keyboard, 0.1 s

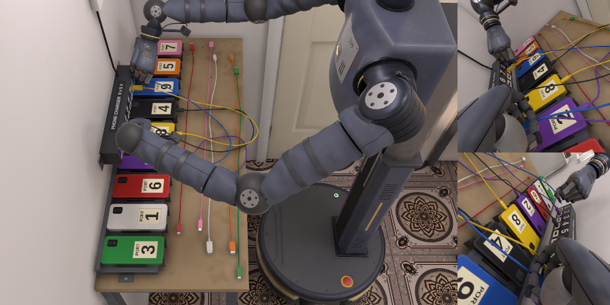R -268 1031 1006, -34 94 -1, 1 0 -100, 0, tips 18 40 107, 19 53 108, 7 45 63, -10 43 56, -22 42 51. L -231 1014 735, -8 100 4, 7 5 -100, 0, tips 18 -41 106, 19 -53 107, 6 -45 63, -10 -43 56, -22 -42 51. Base. Camera 1144, 0 82 58, 100 0 0

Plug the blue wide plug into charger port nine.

R> d3 thumb -1 -8 4 index -1 7 3 middle 0 0 3 ring 0 -2 3 little 0 0 2 L> w1 B 0 0 0.1
